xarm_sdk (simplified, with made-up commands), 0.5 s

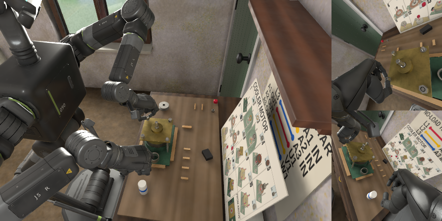R 394 -215 164, 0 0 -100, 82 58 -1, 9, tips 17 30 106, 18 65 108, 6 43 74, -10 40 66, -21 39 59. L 360 53 105, -8 9 -99, -75 -66 0, 2, tips 18 -34 106, 18 -58 108, 7 -44 66, -9 -40 59, -21 -39 53. Base. Camera 546 -530 744, -13 70 -70, 99 15 -3
right.set_servo_cartesian([393.7, -214.6, 163.7, -179.7, 0.0, 125.1])
right.set_gripper_position(79)
right.move_thumb(16.9, 30.0, 106.1)
right.move_index(17.8, 64.6, 108.1)
right.move_middle(6.2, 43.3, 74.0)
right.move_ring(-9.7, 40.4, 65.5)
right.move_little(-21.5, 39.0, 59.1)
left.set_servo_cartesian([360.3, 53.2, 105.2, -179.8, 6.9, -49.0])
left.set_gripper_position(20)
left.move_thumb(17.6, -33.6, 106.2)
left.move_index(18.3, -57.8, 107.8)
left.move_middle(6.7, -44.0, 66.1)
left.move_ring(-9.3, -39.7, 58.6)
left.move_little(-20.9, -39.1, 53.3)
base.move(0.0, 0.0, 0.0)

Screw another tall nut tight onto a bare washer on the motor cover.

right.set_servo_cartesian([394.0, -214.4, 164.1, -179.7, 0.0, 125.1])
right.set_gripper_position(81)
right.move_thumb(17.0, 29.9, 106.2)
right.move_index(18.4, 65.2, 108.1)
right.move_middle(6.2, 43.3, 73.6)
right.move_ring(-9.7, 40.4, 65.4)
right.move_little(-21.0, 39.0, 58.8)
left.set_servo_cartesian([363.9, 52.1, 104.2, -180.3, 7.1, -113.4])
left.set_gripper_position(0)
left.move_thumb(18.5, -40.1, 102.5)
left.move_index(20.3, -49.8, 103.8)
left.move_middle(6.7, -44.5, 63.4)
left.move_ring(-10.4, -40.8, 57.7)
left.move_little(-20.5, -40.0, 52.2)
base.move(0.0, -0.1, 0.0)
